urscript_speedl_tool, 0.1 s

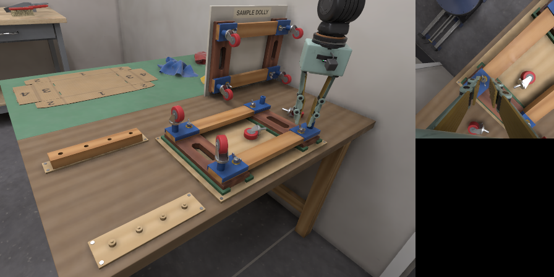R 352 386 764, 0 100 1, -97 0 23, 27. Base. Camera 1297, 4 54 84, 100 -7 0

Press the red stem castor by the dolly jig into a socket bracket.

speedl(in_tool([0.028, 0.113, -0.055, -0.04, -0.41, 0.60]), a=5)
rq_move(199)
set_base([0.000, 0.000, 0.00])
